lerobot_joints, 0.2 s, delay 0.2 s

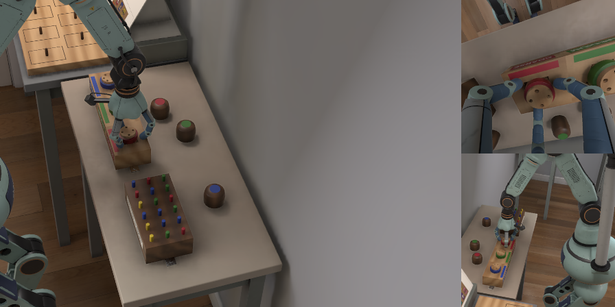R joints -6 23 124 -2 25 -36, 373 41 68, -1 0 -100, 72 69 -1, 57, tips 0 -37 146, 32 18 146, -31 18 146. Torso joints 271. Base. Camera 85 -1274 1427, 28 63 -72, 94 -33 7
{"j1.pos": -5.9, "j2.pos": 22.8, "j3.pos": 124.4, "j4.pos": -1.9, "j5.pos": 25.2, "j6.pos": -35.9, "grip.pos": 40, "thumb_x.pos": 0.0, "thumb_y.pos": -37.3, "thumb_z.pos": 145.7, "index_x.pos": 32.5, "index_y.pos": 18.1, "index_z.pos": 146.2, "middle_x.pos": -30.7, "middle_y.pos": 17.6, "middle_z.pos": 146.2, "t1.pos": 270.8, "forward.pos": 0.0, "left.pos": 0.0, "turn_left.pos": 0.0}

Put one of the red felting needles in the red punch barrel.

{"j1.pos": -6.1, "j2.pos": 21.5, "j3.pos": 124.3, "j4.pos": -2.0, "j5.pos": 26.6, "j6.pos": -35.8, "grip.pos": 45, "thumb_x.pos": 0.0, "thumb_y.pos": -40.4, "thumb_z.pos": 146.1, "index_x.pos": 34.7, "index_y.pos": 20.2, "index_z.pos": 146.1, "middle_x.pos": -35.5, "middle_y.pos": 20.2, "middle_z.pos": 146.1, "t1.pos": 270.8, "forward.pos": -0.1, "left.pos": 0.3, "turn_left.pos": 0.0}
